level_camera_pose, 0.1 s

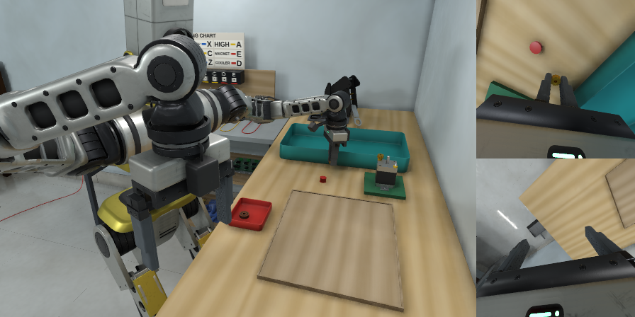R -68 270 361, 0 100 0, 69 0 73, 110. L 314 515 1085, 0 100 0, -4 0 100, 18. Base. Camera 1369, -1 42 91, 100 3 0
R483568340500600500569500573110 L578629521500600500496500600018 B500500500

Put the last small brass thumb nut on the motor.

L586621515500600500462500592000
